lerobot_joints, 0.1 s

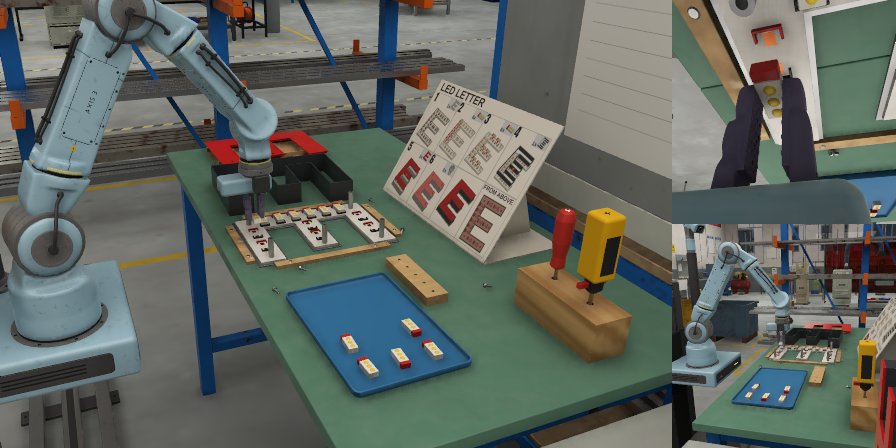R joints -12 21 -1 120 -11 45 89, 467 80 58, 1 0 -100, 100 1 1, 14. Torso joints 442. Base. Camera 124 -1144 622, 35 83 -42, 92 -39 1
{"j1.pos": -12.2, "j2.pos": 20.9, "j3.pos": -1.3, "j4.pos": 120.3, "j5.pos": -11.3, "j6.pos": 44.8, "j7.pos": 88.5, "grip.pos": 20, "t1.pos": 441.6, "forward.pos": 0.0, "left.pos": 0.0, "turn_left.pos": 0.0}

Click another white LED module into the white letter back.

{"j1.pos": -10.7, "j2.pos": 22.9, "j3.pos": 0.6, "j4.pos": 121.6, "j5.pos": -10.9, "j6.pos": 40.8, "j7.pos": 90.9, "grip.pos": 0, "t1.pos": 440.9, "forward.pos": 0.0, "left.pos": 0.1, "turn_left.pos": 0.0}
